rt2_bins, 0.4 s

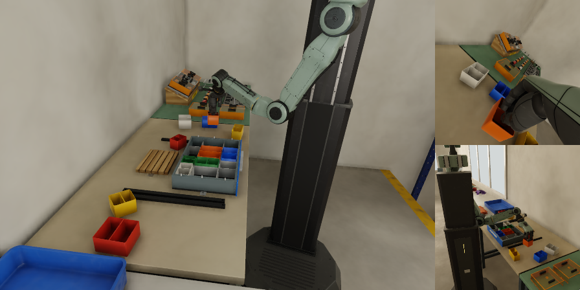R -173 -550 135, -3 -2 -100, -91 -42 4, 0, tips 20 48 148, 30 66 149, 8 65 149, -13 49 72. Base. Camera 1214 -26 653, -85 -30 -43, -35 94 4

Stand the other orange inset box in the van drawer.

0 128 128 138 128 128 128 255 128 128 128 128 128 128 128 128 128 128 129 125 128 128 128
